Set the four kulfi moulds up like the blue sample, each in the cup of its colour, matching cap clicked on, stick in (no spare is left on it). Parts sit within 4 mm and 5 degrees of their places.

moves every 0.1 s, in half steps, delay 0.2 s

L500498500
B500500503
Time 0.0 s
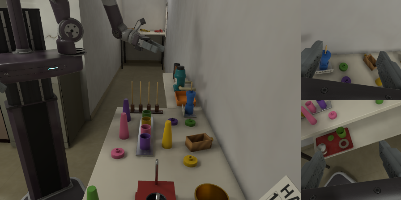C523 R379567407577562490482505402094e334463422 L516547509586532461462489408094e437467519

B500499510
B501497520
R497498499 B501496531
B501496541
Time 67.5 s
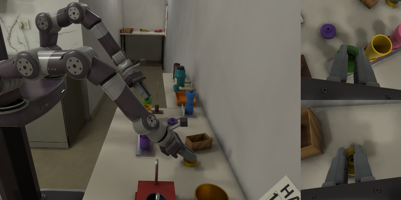C523 R542627410574566513517500401016e450541413 L502598484559570459443500418034e421507516

R496500502 L496496502
R496484502 L495480502
R495460504 L490462507
R486430513500496500500 L482450514499498498500
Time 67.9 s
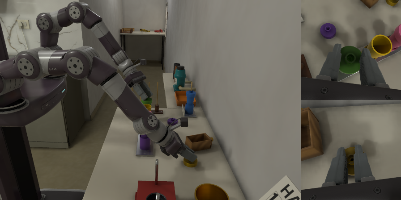C523 R542626410574566513517500401016e449539413 L502596484558570460443500418034e420506516

R476408524500492500500 L475446527498496496500
R463398540500488500500 L459454551495490494500
R454398553500484500500 L445466573494484492500
R445406564500482500500 L436472583494482492500
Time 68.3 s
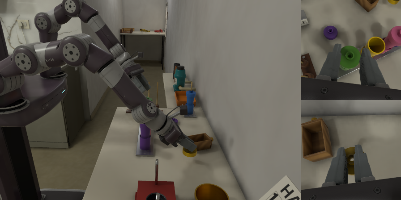C523 R539611413574566516521500402016e444523415 L498587488561569460445500416034e411498519

R438414573501482502500e473452514 L438476582496482495500e445464524
R432434583501480502500e447430534 L449482568499484498500e470458516
R424452591499480503500e448434536 L461488555501488502500e476468511
R420470595501482502500 L462492552502488505500
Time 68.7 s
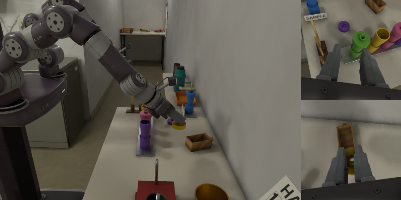C523 R525590429571566526534500406016e432506421 L483581506570564467457500410034e397492524

R415488599501482502500 L462498552504490509500
R415496599500482500500 L476508535507496515500
R418502596500482500500 L493520514508500518500
R429508582501484502500 L503516503506502513500
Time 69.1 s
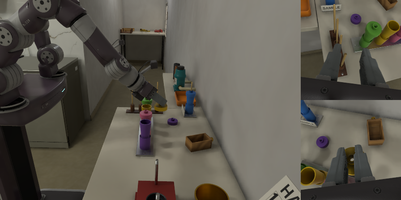C523 R510586447568566533544499410016e422497429 L477580515568568472463499407034e393488526

R443512565501486502500
R462518543503490501500
R477522523503492501500 L496498500
R489516509500496500500
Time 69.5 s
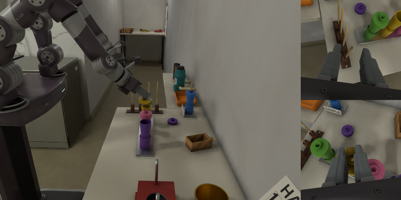C523 R496588462564566540553499415016e417496434 L477583516563573474462499407034e397487526

hold
hold
hold
hold
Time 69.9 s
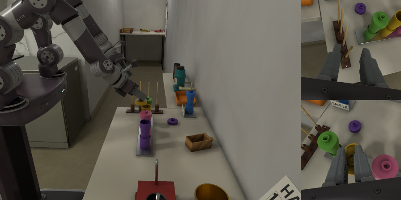C523 R495591464563566541555500417016e417497435 L477583516563573474462499407034e397487526

hold
hold
L499498498
hold
hold
